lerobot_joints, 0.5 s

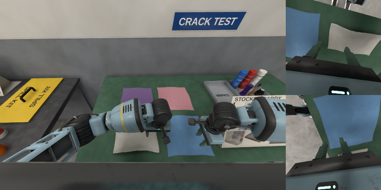R joints 96 64 -113 131 -109 71 -20, 307 -278 121, 1 0 -100, 100 1 1, 39. L joints 63 2 -77 93 54 -102 84, 340 -66 100, 0 1 -100, -1 100 1, 74. Torso joints 513. Base. Head 0 46. Camera 98 0 640, 70 0 -72, 0 -100 0
{"right_j1.pos": 95.7, "right_j2.pos": 64.2, "right_j3.pos": -113.2, "right_j4.pos": 130.7, "right_j5.pos": -109.1, "right_j6.pos": 71.2, "right_j7.pos": -20.5, "right_grip.pos": 36, "left_j1.pos": 62.6, "left_j2.pos": 1.6, "left_j3.pos": -77.3, "left_j4.pos": 93.2, "left_j5.pos": 53.8, "left_j6.pos": -101.8, "left_j7.pos": 84.3, "left_grip.pos": 68, "t1.pos": 513.4, "forward.pos": 0.0, "left.pos": 0.0, "turn_left.pos": 0.0, "pan.pos": 0.1, "tilt.pos": 45.8}

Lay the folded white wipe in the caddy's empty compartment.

{"right_j1.pos": 95.7, "right_j2.pos": 64.2, "right_j3.pos": -113.2, "right_j4.pos": 130.7, "right_j5.pos": -109.1, "right_j6.pos": 71.2, "right_j7.pos": -20.5, "right_grip.pos": 36, "left_j1.pos": 61.6, "left_j2.pos": 1.4, "left_j3.pos": -78.2, "left_j4.pos": 91.6, "left_j5.pos": 52.5, "left_j6.pos": -100.7, "left_j7.pos": 84.4, "left_grip.pos": 62, "t1.pos": 513.4, "forward.pos": -0.1, "left.pos": -0.2, "turn_left.pos": 0.0, "pan.pos": 0.0, "tilt.pos": 45.8}
